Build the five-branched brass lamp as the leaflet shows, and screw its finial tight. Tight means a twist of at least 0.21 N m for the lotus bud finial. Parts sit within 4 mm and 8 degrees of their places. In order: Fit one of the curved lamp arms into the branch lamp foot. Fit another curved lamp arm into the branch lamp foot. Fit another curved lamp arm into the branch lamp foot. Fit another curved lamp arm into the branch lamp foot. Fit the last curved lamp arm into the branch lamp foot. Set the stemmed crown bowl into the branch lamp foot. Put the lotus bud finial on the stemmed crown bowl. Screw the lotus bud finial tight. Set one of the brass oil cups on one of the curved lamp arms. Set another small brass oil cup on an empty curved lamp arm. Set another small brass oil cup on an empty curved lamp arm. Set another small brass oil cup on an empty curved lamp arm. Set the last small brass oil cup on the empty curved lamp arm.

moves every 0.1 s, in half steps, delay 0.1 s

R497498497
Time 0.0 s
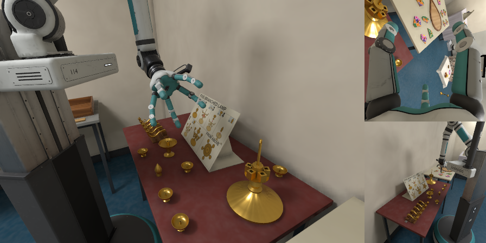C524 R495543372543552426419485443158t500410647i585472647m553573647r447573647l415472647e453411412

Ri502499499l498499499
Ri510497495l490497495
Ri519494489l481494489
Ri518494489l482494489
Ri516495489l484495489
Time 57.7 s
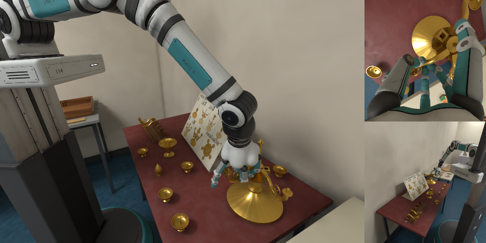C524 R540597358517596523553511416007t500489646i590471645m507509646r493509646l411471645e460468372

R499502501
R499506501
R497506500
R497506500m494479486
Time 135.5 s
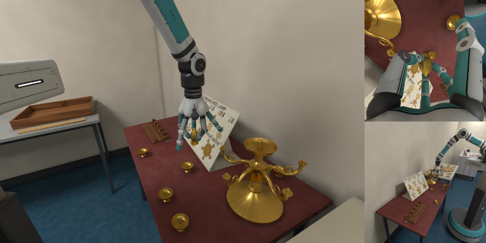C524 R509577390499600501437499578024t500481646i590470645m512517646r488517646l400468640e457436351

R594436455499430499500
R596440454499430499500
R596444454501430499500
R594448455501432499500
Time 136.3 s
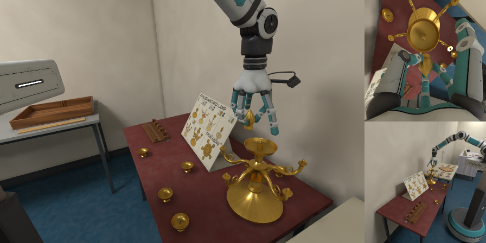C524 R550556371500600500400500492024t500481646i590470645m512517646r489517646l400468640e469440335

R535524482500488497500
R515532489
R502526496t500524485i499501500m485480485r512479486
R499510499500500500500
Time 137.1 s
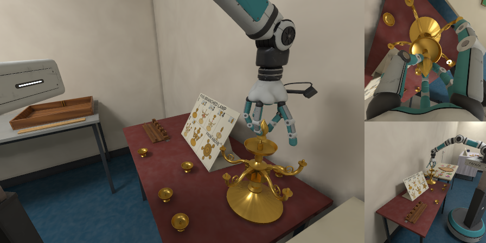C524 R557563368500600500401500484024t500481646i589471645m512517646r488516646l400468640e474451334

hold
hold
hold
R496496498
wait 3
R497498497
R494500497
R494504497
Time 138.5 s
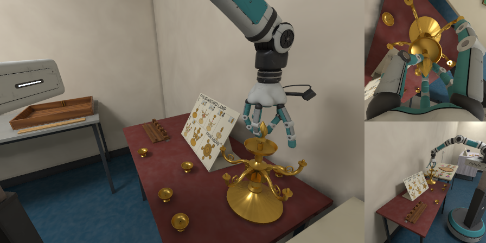C524 R557565368500600500401500484024t500481646i589471645m512517646r488516646l400468640e474451334

hold
hold
R497502497
R497506497500506500500
R496504498500542500500
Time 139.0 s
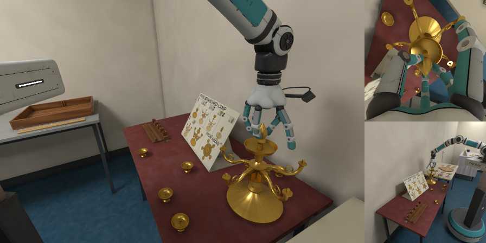C524 R557566368500600500401500484024t500481646i589471645m512517646r488516646l400468640e475452334

R494500497500582500500
R494500497500600500500
R494500497500604500500
R494500497500604500500
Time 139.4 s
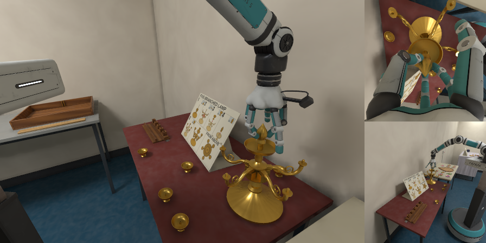C524 R557567368500600500406500534024t500480646i589471645m512516646r488516646l400468640e475452334

R494500497500602500500
R496500498501602501500r513480485
R496500498501604501500
R494500497500604500500
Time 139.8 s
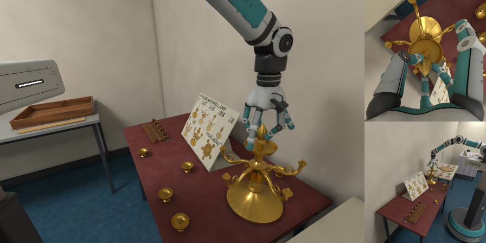C524 R557567368500600500457500590024t500480646i589471645m512517646r488516646l400468640e475452334

R496500498500602500500
R496500498500602500500
R496500498500602500500
R496500498501602501500
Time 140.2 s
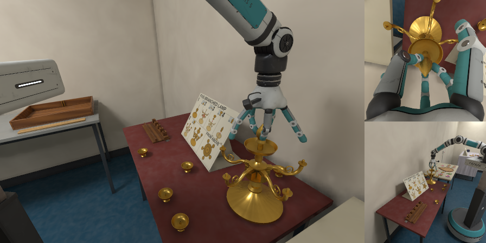C524 R557567368501600500533500594024t500480646i589471645m512517646r488516646l400468640e475453334

R496500498501602501500
R496500498500602500500
R496500498500602500500
R496500498501602499500
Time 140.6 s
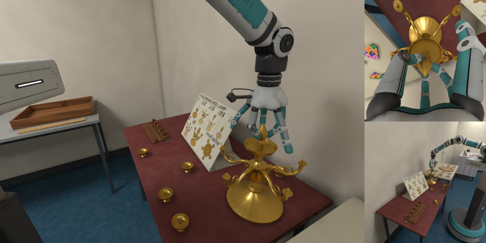C524 R557567368500600500590500544024t500481646i589471645m512517646r488516646l400468640e475453334

R496500498501604499500
R496500498500604500500
R496500498500602500500
R496500498500602500500
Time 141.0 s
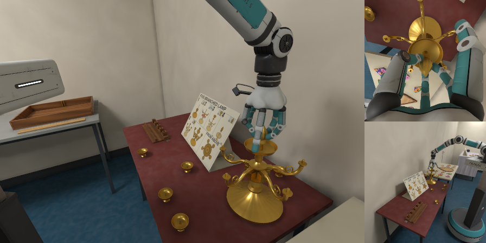C524 R557567368500600500595500468024t500481646i589471645m512517646r488516646l400468640e475453334

R496500498500602500500
R496500498500602500500
R496500498501602499500
R496500498501602499500
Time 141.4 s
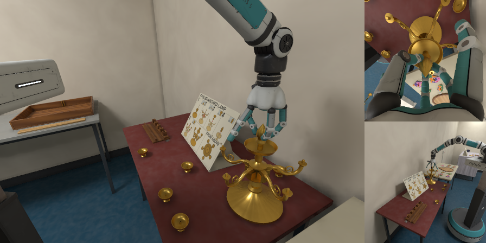C524 R557567368500600500545500411024t500481646i589471645m512516646r488516646l400468640e475453334

R497500497500602500500
R497500497500602500500
R496500498500602500500
R496500498500602500500
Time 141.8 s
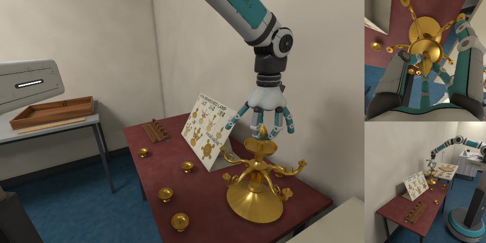C524 R557567368500600500469500405024t500480646i589471645m512516646r489516646l400468640e475453334

R497500497500594500500
R497500497500556500500
hold
R494500497500502500500
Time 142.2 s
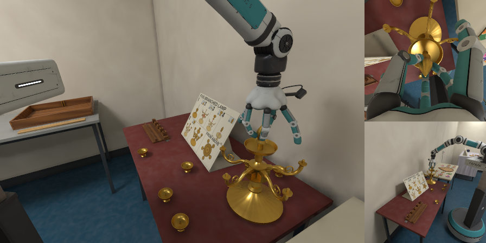C524 R557567368500600500419500441024t500480646i589471645m512516646r488516646l400468640e475453334

hold
hold
R497496497500500500500
hold
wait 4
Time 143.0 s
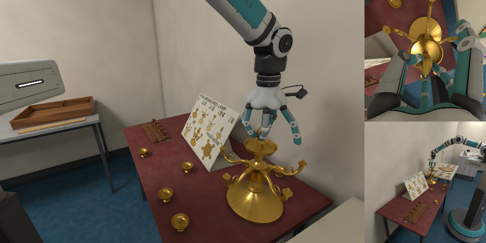C524 R557567368501600500418500442024t500480646i589471645m512516646r488516646l400468640e475452334

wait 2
Rt501522487m486483487r511482488
Rt500510495m493492495r505491495
Rt500499500m500499500r501500500
Rm501500500r500501500
Rm500501500
Rt500500499m500501499r500501499
Rt500499499i502499499m501502499r499501499l499500499
Rt500497499m502503499r498503499
Rt500497500m502502500
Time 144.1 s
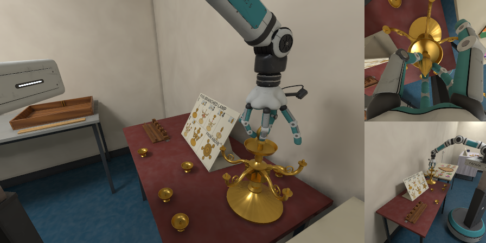C524 R557567368500600500418500442030t500477646i590471644m514519646r487518646l400468640e475452334

Ri504499498r499502500l497499498
Ri513496493r499501501l493497494
R497498500500472500500i516495490m500501501l491497493
R496500498500436500500i515495490l491497493
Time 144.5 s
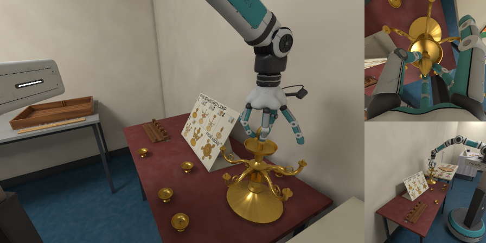C524 R557567368500600500420500440035t500474646i598468640m515520646r485521646l396466637e475452334

R496502498500418500500i510496492l494498495
R497500497500408500500i506498494l497499497
R497498497500402500500i503499497
R497496497500400500500i503499497
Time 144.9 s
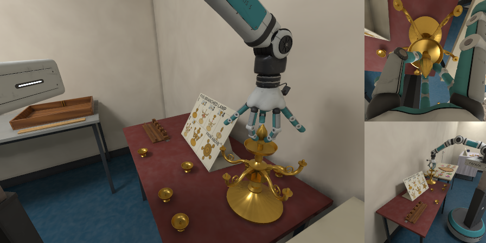C524 R556568368500600500472500404036t500474646i610464632m515521647r485521646l389464631e475453334

R499496499500400500500l497499497
R499498499500400500500
R496498498500398500500i504499497
R496498498500398500500
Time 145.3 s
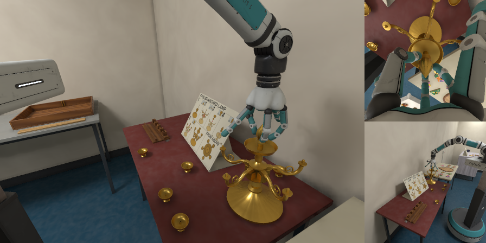C524 R557568368500600500547500411036t500474646i611464631m515521647r485521646l389464631e475453334

R499496499500400500500i502500498
R499498499500400500500
R497498497500398500500
R497498497500398500500
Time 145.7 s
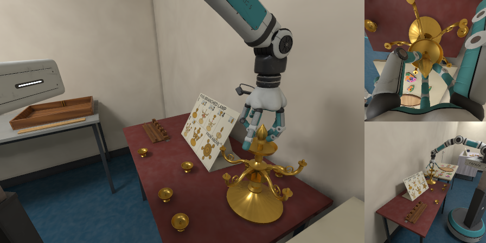C524 R557568368500600500595500469036t500474646i613464629m515521647r485521646l388464630e475453334

R497496497500400500500
R496496498500400500500
R497496500500400500500
R499498499500398500500
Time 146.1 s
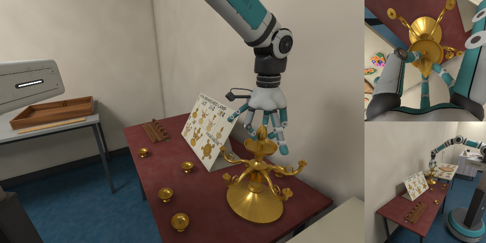C524 R556568368500600500590500544036t500474646i613464629m515521647r485521646l388464630e475453334

R497498497500398500500
R497498497500400500500
R496496498500400500500
R496498498500398500500
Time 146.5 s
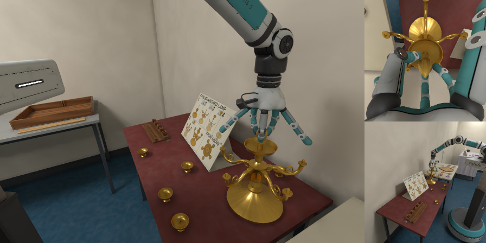C524 R557568368500600500534500594036t500474646i613464629m515521647r485521646l388464630e475453334

R499498499501398499500
R499498499501400499500
R497496497499400499500
R496496498499406499500
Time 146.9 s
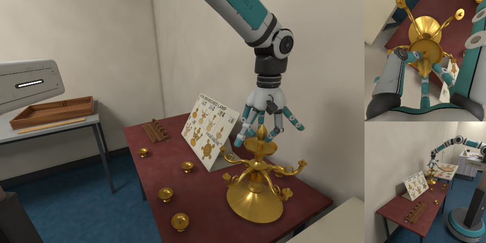C524 R557568368500600501459500591036t500474646i613464629m515521647r485521646l388464630e475453334

R497496500500442500500
R497498497500480500500
R497498497
hold
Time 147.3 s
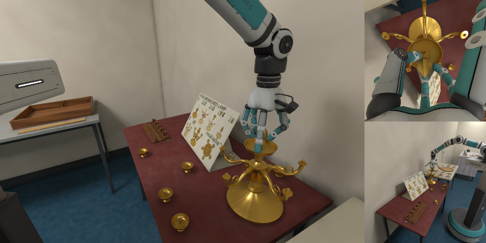C524 R556568368500600500429500570036t500474646i613464629m515521647r485521646l388464630e475453334

Rt500501500m499498500r501499500l499500499
Rt500505500m497496500r503497500
Rm497496500
Rt500505500m497495500r503497500
Rt500499500m497495500r502496500
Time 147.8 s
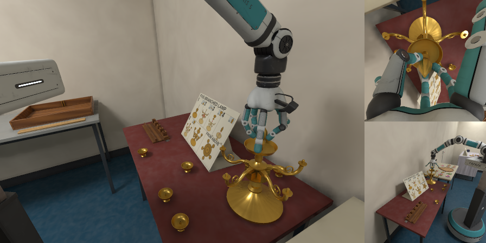C524 R557568368500600500429500571028t500478647i613464629m513518647r487518646l389464631e475453334

Rt500499500m498497500r502496500
Rt500510495i497500502m495493495r504493496l499500499
Rt500522489i494501505m490486490r510487491l502500501
R497498497500508500500t500528482i494501505m486481484r514482485l505501504
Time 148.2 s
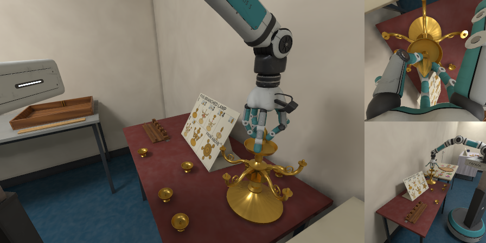C524 R556568368500600500429500571024t500479646i611464630m511515647r488516646l390465632e475453334

R497496497500542500500i494502505m486481485r513482486l506502505
R496496498500580500500t500525483i494502505l504502503
R496496498501598499500i494502505l503501502
R497496497501602499500t500525484i494502504
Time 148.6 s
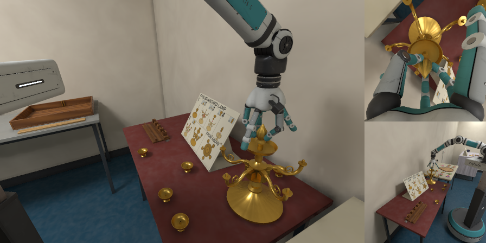C524 R557568368500600500464500593023t500481646i604466636m511515646r489516646l399468639e475453334

R497496497500602500500i494502504
R497496497500602500500i494502504l498499499
R497496497500602500500i493502504
R497496497501600501500i493502504
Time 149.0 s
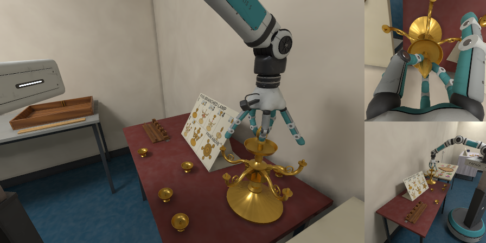C524 R557568368501600500539500592023t500481646i597468641m511516646r489517646l402468641e475453334

R497496497501600501500
R497496497500602500500t500524484i496502502
R497496497500602500500
R496496498500602500500
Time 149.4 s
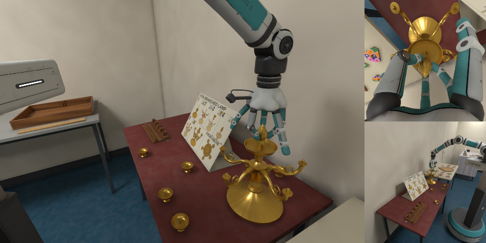C524 R557568368500600500592500539023t500481646i591470644m511515646r489517646l400467640e475453334

R494496497500602500500
R494496497500600500500
R494496497500600500500
R494496497500602500500
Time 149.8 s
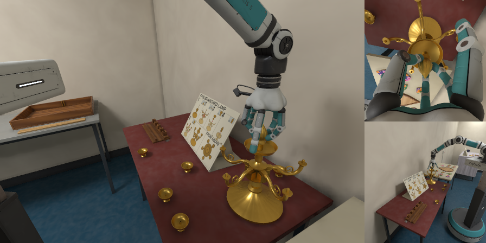C524 R557568368500600500593500464023t500481645i590471645m512515646r489517646l400467640e475453334

R496496498500602500500
R496496498500602500500
R494496497500602500500
R494496497500600500500
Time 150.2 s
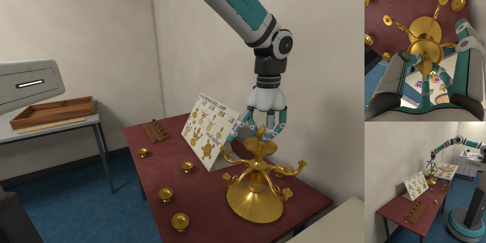C524 R557568368500600500541500409023t500481646i590471645m512515646r489517646l400467640e475453334

R496496498500600500500
R496496498500602500500
R494496497501602499500
R496496498501602499500
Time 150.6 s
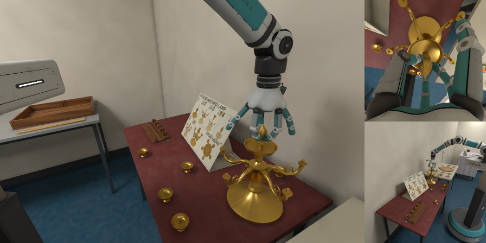C524 R557568368500600500466500406023t500481646i590471645m512515646r490517646l400467640e475453334

R496496498501600501500
R496496498501570501500i499500500m484481485r511481487
R496496498500530500500
hold
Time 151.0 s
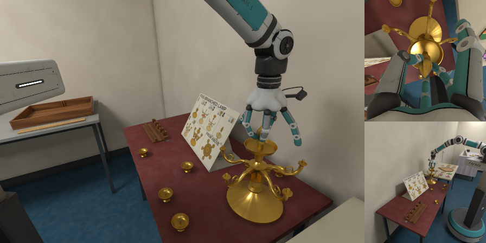C524 R557568368500600500419500442023t500481646i589471645m511515646r489516646l400467640e475453334

hold
Rt500522486m486483487r510483488
Rt500510495m493492495r505492496
Rt500499500m500499500r500500501
Rm500501500r500501500
Rm500501500
Rt500500499m500501499r500501499
